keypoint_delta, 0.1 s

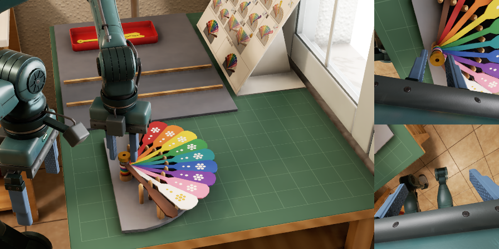R -228 611 685, 0 100 0, -15 0 -99, 110. L -125 734 934, 0 100 1, 99 0 -17, 32. Base. Camera 808, 0 58 82, 100 0 0

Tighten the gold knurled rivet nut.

R500500500 L500500500500499500500499499 B500500500
